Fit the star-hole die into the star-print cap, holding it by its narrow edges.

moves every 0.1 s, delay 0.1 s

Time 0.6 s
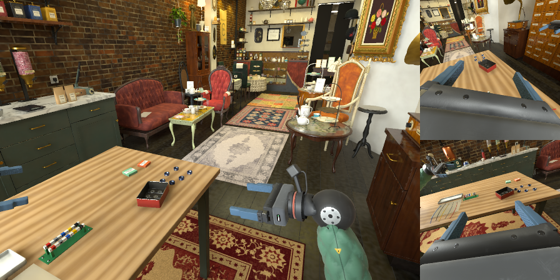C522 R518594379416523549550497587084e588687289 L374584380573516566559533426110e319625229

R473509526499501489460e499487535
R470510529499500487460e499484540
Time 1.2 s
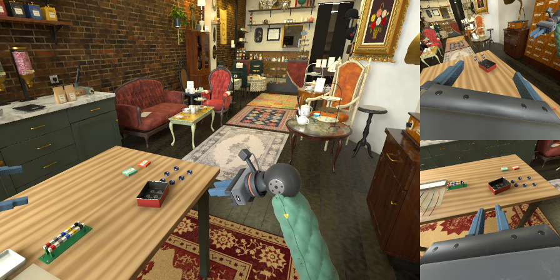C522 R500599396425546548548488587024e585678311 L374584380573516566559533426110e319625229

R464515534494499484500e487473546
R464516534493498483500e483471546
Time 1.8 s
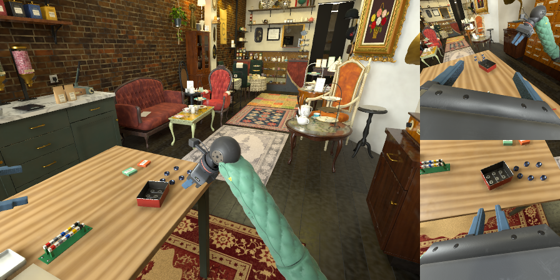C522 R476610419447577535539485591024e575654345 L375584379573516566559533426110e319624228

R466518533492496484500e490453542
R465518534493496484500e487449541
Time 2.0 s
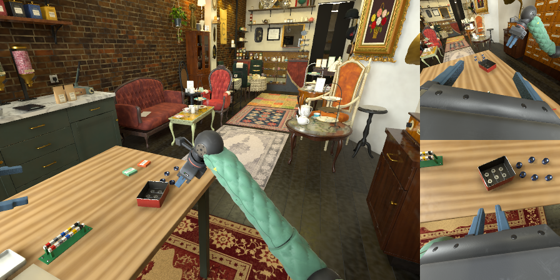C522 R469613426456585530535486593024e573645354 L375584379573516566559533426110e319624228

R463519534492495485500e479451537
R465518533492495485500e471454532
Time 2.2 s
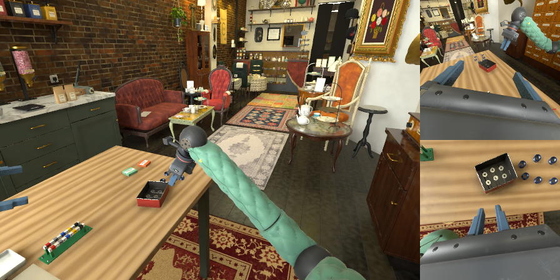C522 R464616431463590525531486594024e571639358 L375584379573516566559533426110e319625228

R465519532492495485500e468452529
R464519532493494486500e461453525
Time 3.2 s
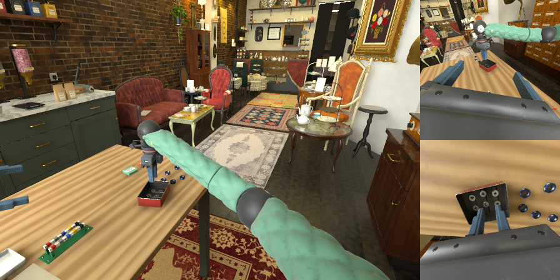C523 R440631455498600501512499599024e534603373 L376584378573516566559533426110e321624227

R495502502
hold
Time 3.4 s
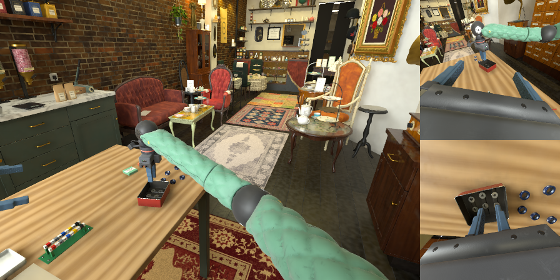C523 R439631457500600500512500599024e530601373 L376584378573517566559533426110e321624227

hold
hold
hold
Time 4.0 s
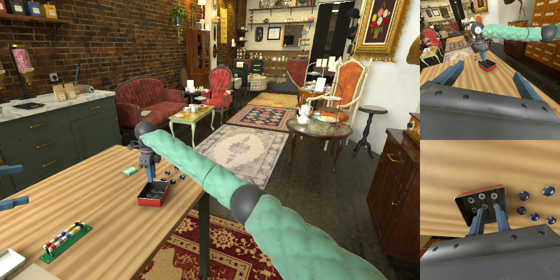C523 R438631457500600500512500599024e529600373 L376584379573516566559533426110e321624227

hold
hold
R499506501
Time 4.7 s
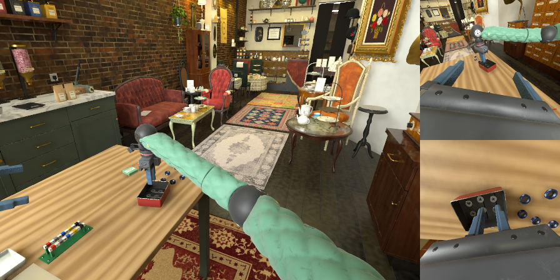C523 R437636458500600500512500599024e528601373 L376584379573516566559533426110e321624227

R498517503
R499516502
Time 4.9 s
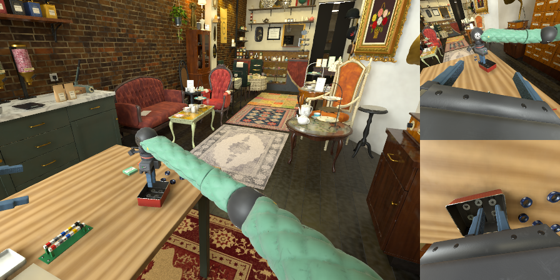C523 R437641459500600500512500599024e526602372 L376584379573516566559533426110e321624227

R499514501
R500512501e493504497
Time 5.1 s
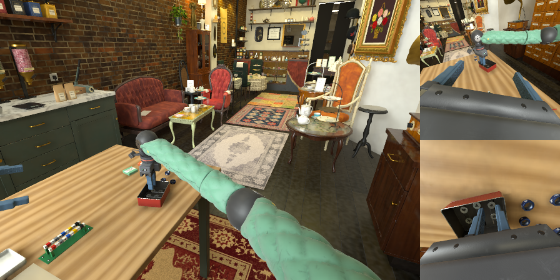C523 R437643460500600500512500599024e526602372 L376584379573516566559533426110e321624227

R500511501
R499508500
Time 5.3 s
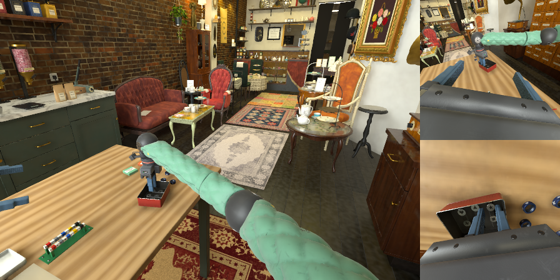C523 R437646460500600500512500599024e525604371 L376584379573516566559533426110e321624227

R499505500
R499502499
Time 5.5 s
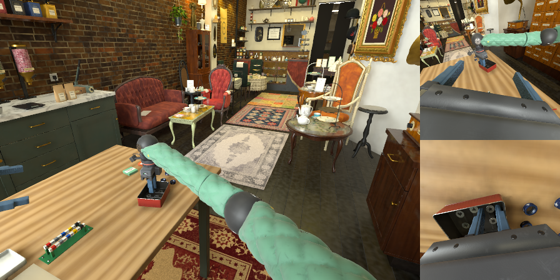C523 R437648460500600500512500599024e525604371 L376585379573516566559533426110e321624227

hold
hold
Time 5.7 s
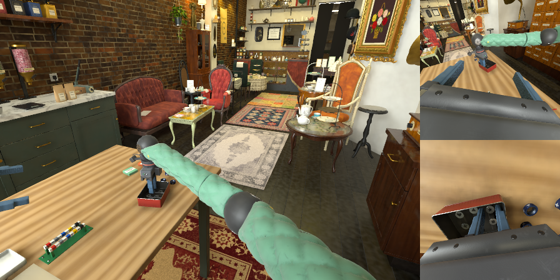C523 R437648460500600500512500599024e524605371 L376585379573516566559533426110e321624227

hold
R499501499
R499503499
R500503499
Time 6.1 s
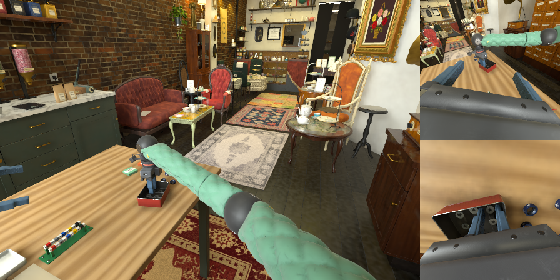C523 R437649461500600500512500599024e524605371 L376585379573516566559533426110e321624227

R500503499
hold
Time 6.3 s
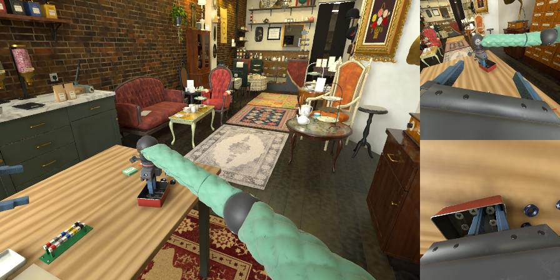C523 R437649461500600500512500599024e524605371 L376585379573516566559533426110e321624227

R499502498
R499501498500501500497
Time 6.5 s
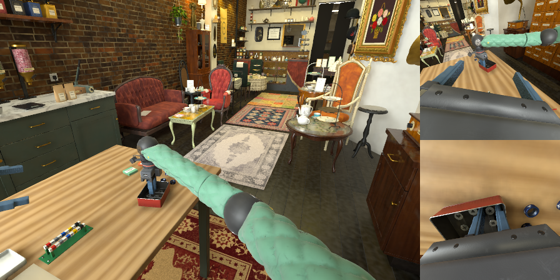C523 R437650461500600500512500599024e524605371 L376585379573516566559533426110e321624227

hold
R500500499500500500500
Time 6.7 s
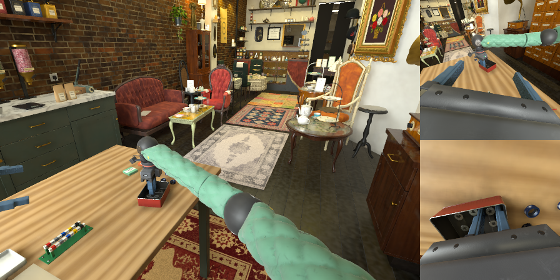C523 R437650460500600500512500599021e524605371 L376585379573516566559533426110e321624227

R500500499500500500497
hold
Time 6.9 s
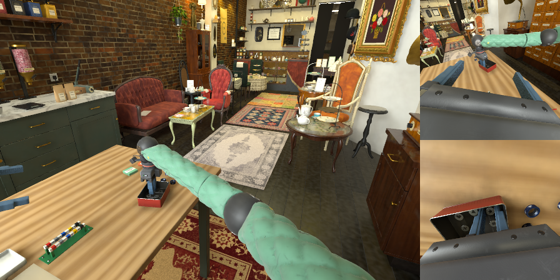C523 R437650460500600500512500599021e524605371 L376585379573516566559533426110e321624227

R499500499500500500497
hold
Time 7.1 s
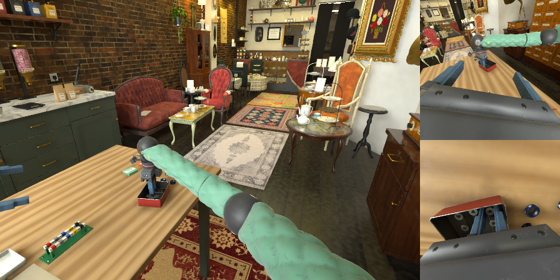C523 R437650461500600500512500599018e524605371 L376585379573516566559533426110e321624227

hold
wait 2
R500493498
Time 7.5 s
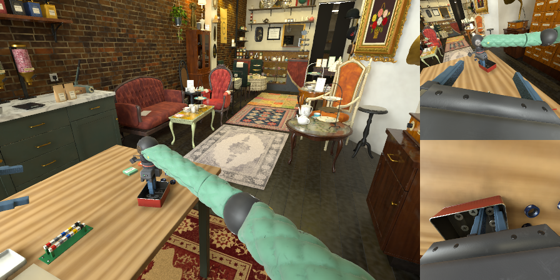C523 R437650461500600500512500599018e524605371 L376585379573516566559533426110e321624227

R500487498
R500484499
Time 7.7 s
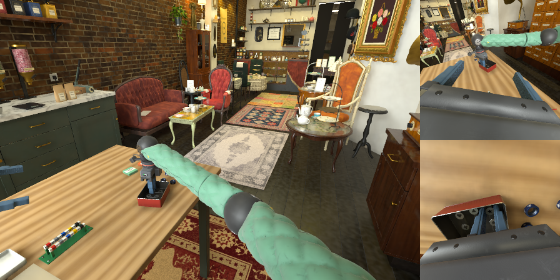C523 R437648460500600500512500599018e524605371 L376585379573516566559533426110e321624227

R500485499
R500486499
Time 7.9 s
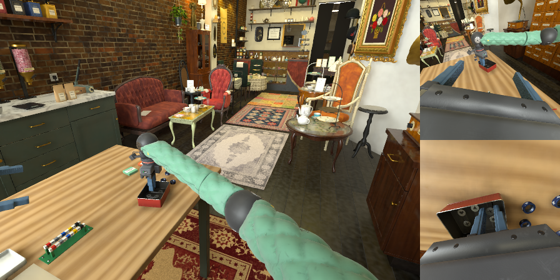C523 R437645460500600500512500599018e525604371 L376585379573516566559533426110e321624227

R501488501
R510490509
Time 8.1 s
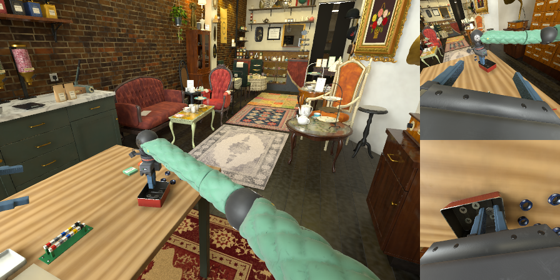C523 R437642460500600500512500599018e525602372 L376584379573516566559533426110e321624227

R519491517
R524491521
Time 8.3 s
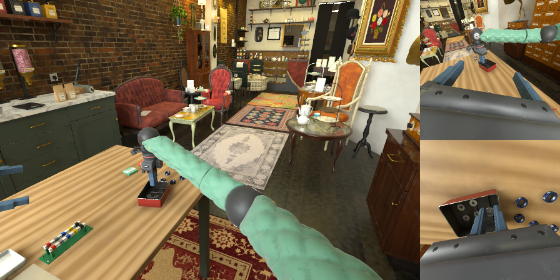C523 R440640463500600500512500599018e526601373 L376585379573516566559533426110e321624227

R522492520
R520495517
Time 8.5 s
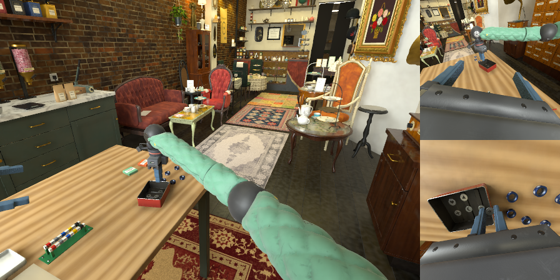C523 R446638469500600500512500599018e528596374 L376585379573516566559533426110e321624227

R517498515
R516499514
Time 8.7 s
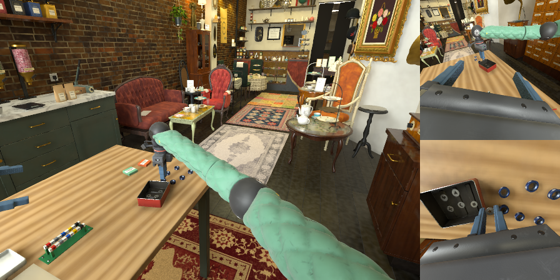C523 R450637472500600500512500599018e528595375 L376584379573516566559533426110e321624227

R514500513
R513501511
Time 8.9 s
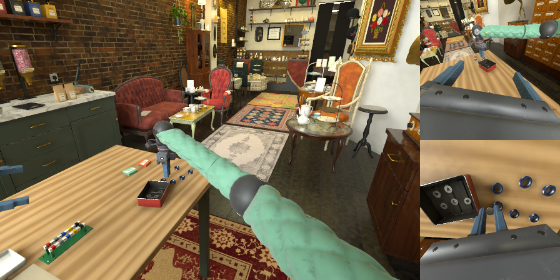C523 R452637475500600500512500599018e528594375 L376584379573516566559533426110e321624227

R511500509e495495501
R507499505
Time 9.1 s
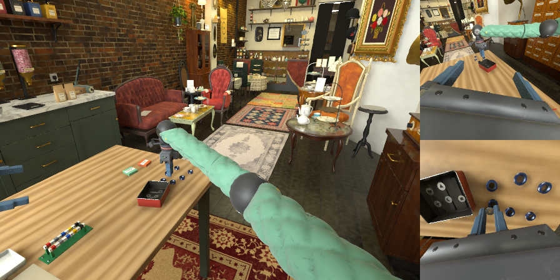C523 R455637478500600500512500599018e528592375 L376584379573516566559533426110e321624227

hold
hold
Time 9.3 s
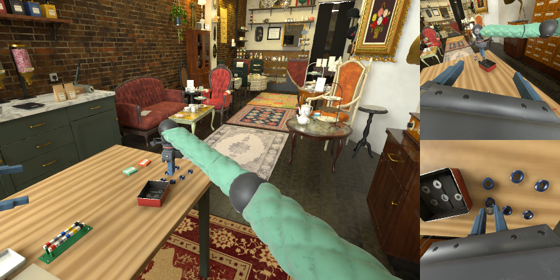C523 R456637478500600500512500599018e528592375 L376584379573516566559533426110e321624227

hold
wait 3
R500500498
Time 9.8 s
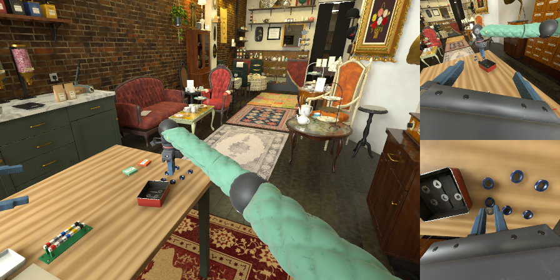C523 R456637478500600500512500599018e528592375 L376584379573516566559533426110e321624227

hold
hold
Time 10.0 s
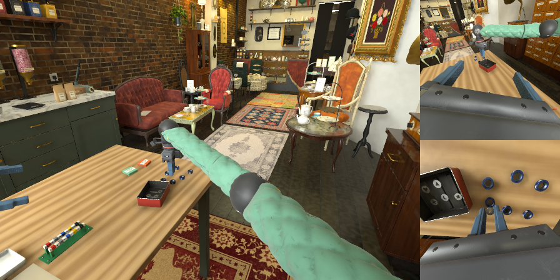C523 R456637478500600500512500599018e528592375 L376584379573516566559533426110e321624227

hold
R500505499
R500510499
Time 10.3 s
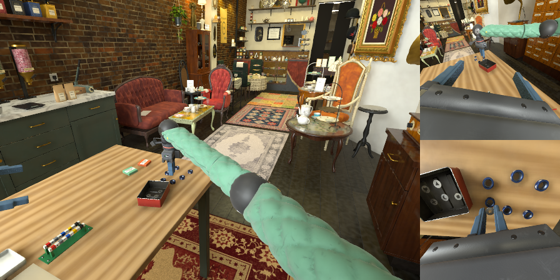C523 R456637478500600500512500599018e528592375 L376584379573516566559533426110e321624227

R500512498
R499511498
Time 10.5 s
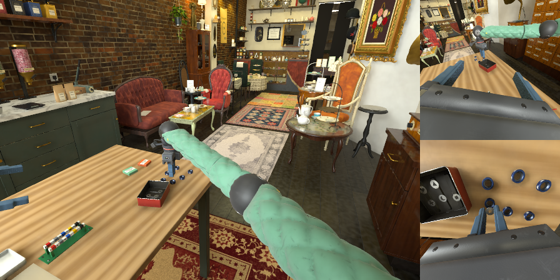C523 R456640478500600500512500599018e528593375 L376584379573516566559533426110e321624227

R499510498
R499509499
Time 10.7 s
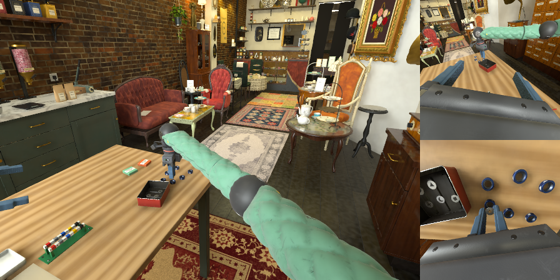C523 R456642478500600500512500599018e528594375 L376584379573516566559533426110e321624227

R500507499
R500507498
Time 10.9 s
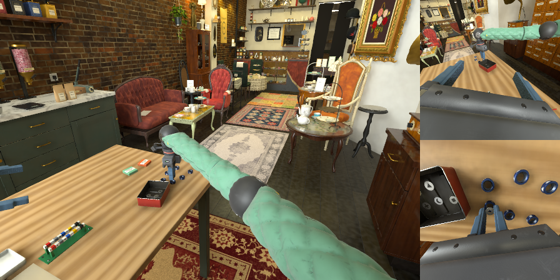C523 R456644478500600500512500599018e528594375 L376584379573516566559533426110e321624227

R500506498
R499506499
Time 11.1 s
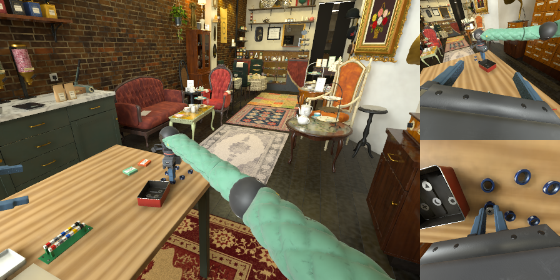C523 R456646478500600500512500599018e528595374 L376584379573516566559533426110e321624227

R499504499
R500503499
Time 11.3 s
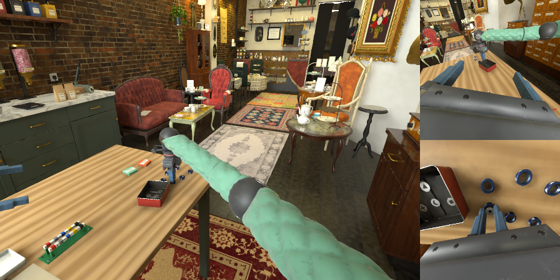C523 R456646478500600500512500599018e527595374 L376584379573516566559533426110e321624227

R500502499
R500502499
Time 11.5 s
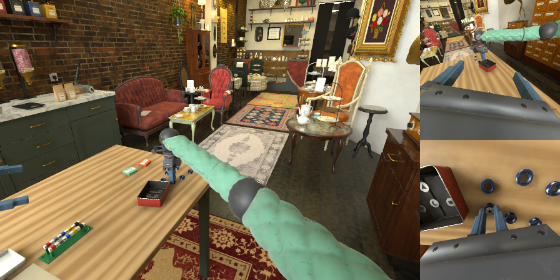C523 R456647478500600500512500599018e527596374 L376584379573516566559533426110e321624227

R499502498
hold
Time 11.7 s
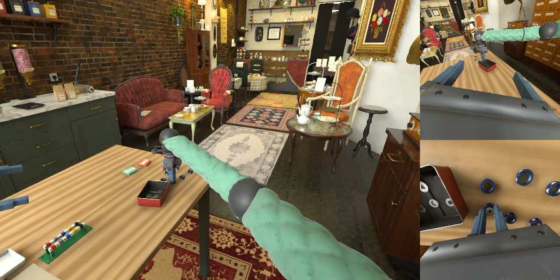C523 R456647478500600500512500599018e527596374 L376584379573516566559533426110e321624227

hold
hold
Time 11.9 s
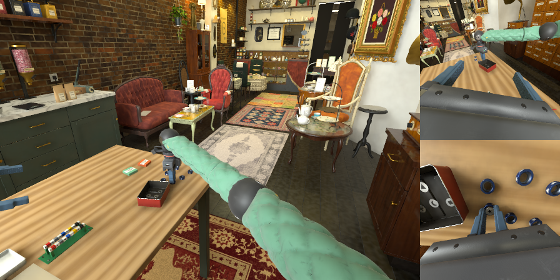C523 R456647478500600500512500599018e527596374 L376584379573516566559533426110e320624227

R499502499500500500503
hold
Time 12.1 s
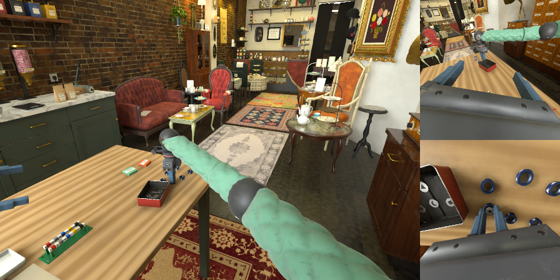C523 R456647478500600500512500599018e527596374 L376584379573516566559533426110e320624227

R500500499
R500496498
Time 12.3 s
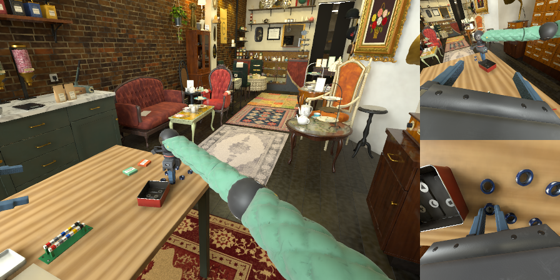C523 R456647479500600500512500599021e526596375 L376584379573516566559533426110e320624227

R500489498502500500500
R500480497505500502500
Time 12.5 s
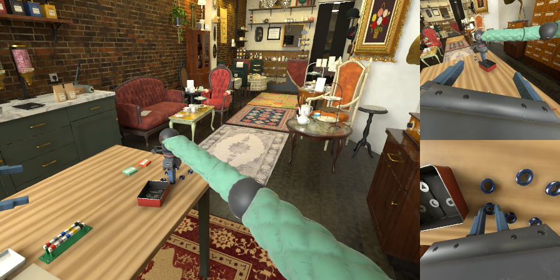C523 R456645478500600501512499599021e528596374 L376584379573516566559533426110e321624227

R502474495509500504540
R504471494513500506540e541517502
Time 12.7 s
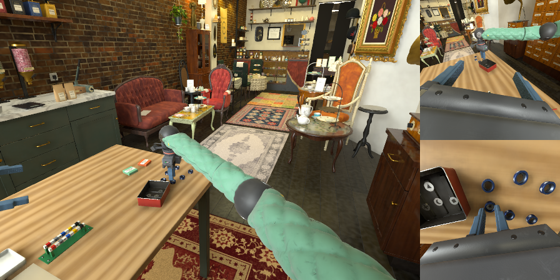C523 R457642478498600505512495599021e532597375 L376585379573516566559533426110e321624226

R504469493516500507540e541519500
R503469492517500508540e539518498
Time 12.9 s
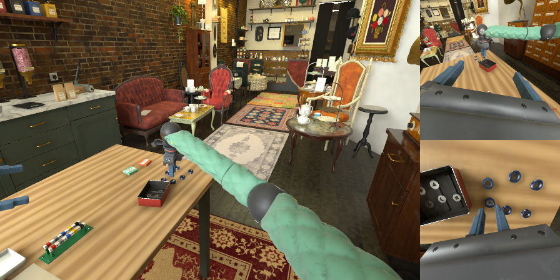C523 R457636476494599515513486598034e541601375 L377584378573517566559533426110e321624226

R502472492518500508525
R501476492518500508500
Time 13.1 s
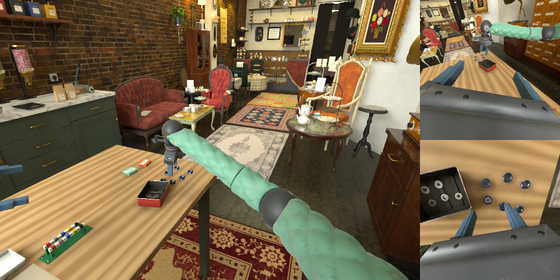C523 R457629475488595528514474596069e549605375 L376584378573517566559533426110e320624227

R500479493518500508500
R500482493518500508500
